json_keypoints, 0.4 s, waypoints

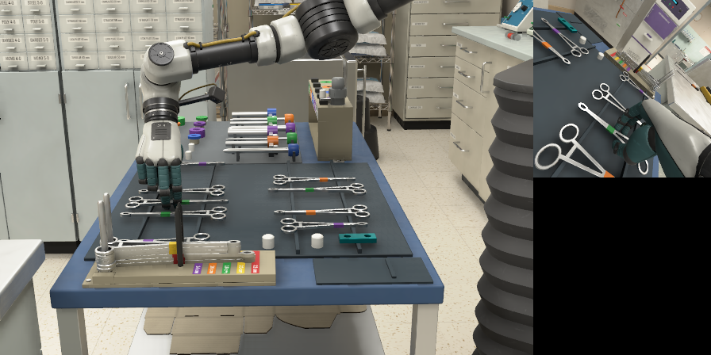R 362 -622 23, 0 0 -100, 76 65 0, 15, tips 15 31 124, 24 61 126, 6 61 125, -10 40 66, -21 39 60. Base. Camera 1182 181 426, -77 -56 -31, -58 81 -1
{"arm": {"points": [362.3, -622.5, 142.7, 349.0, -633.7, 22.6, 375.9, -610.8, 22.7], "thumb": [15.2, 30.8, 123.9], "index": [24.0, 61.0, 125.6], "middle": [5.8, 61.3, 125.3], "ring": [-9.6, 40.2, 65.8], "little": [-21.3, 38.7, 59.9]}, "base": [0.0, 0.0, 0.000]}

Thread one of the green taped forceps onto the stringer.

{"arm": {"points": [362.5, -622.2, 142.4, 355.1, -628.4, 22.4, 370.3, -615.4, 22.5], "thumb": [15.2, 34.4, 124.5], "index": [24.1, 53.1, 125.7], "middle": [5.8, 54.7, 125.4], "ring": [-9.7, 39.5, 65.1], "little": [-21.1, 38.6, 60.0]}, "base": [0.1, -0.1, 0.000]}
